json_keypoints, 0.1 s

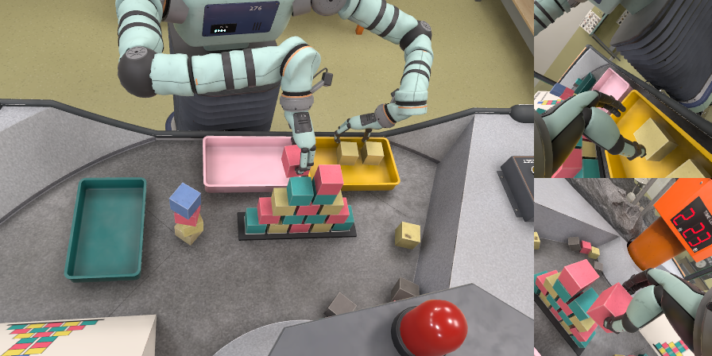R 577 32 303, -1 0 -100, 100 -2 -1, 45, tips 13 10 104, 18 67 105, 3 67 105. L 418 278 107, 0 -1 -100, 23 97 -1, 62, tips 13 -2 105, 18 -77 106, 3 -76 105. Base. Camera 1037 -255 1031, -49 24 -84, 25 96 13
{"right": {"points": [577.5, 32.4, 423.4, 544.4, 32.7, 303.6, 609.2, 31.7, 303.3], "thumb": [12.7, 9.7, 104.3], "index": [17.6, 67.1, 105.2], "middle": [3.4, 67.2, 105.5]}, "left": {"points": [417.9, 279.2, 226.8, 427.0, 318.3, 106.5, 408.4, 238.2, 107.2], "thumb": [12.9, -1.7, 104.7], "index": [18.0, -76.6, 105.7], "middle": [3.3, -76.4, 105.0]}, "base": [0.0, 0.0, 0.000]}

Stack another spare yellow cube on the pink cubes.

{"right": {"points": [592.0, 53.4, 429.8, 568.2, 56.9, 309.6, 617.2, 49.3, 309.9], "thumb": [13.7, 25.7, 102.3], "index": [17.4, 58.9, 104.2], "middle": [3.4, 62.0, 104.4]}, "left": {"points": [416.6, 290.1, 208.0, 425.7, 330.0, 87.9, 406.9, 250.0, 88.0], "thumb": [12.9, -1.5, 104.7], "index": [17.9, -76.2, 105.7], "middle": [3.4, -76.2, 105.0]}, "base": [0.0, -0.1, 0.000]}
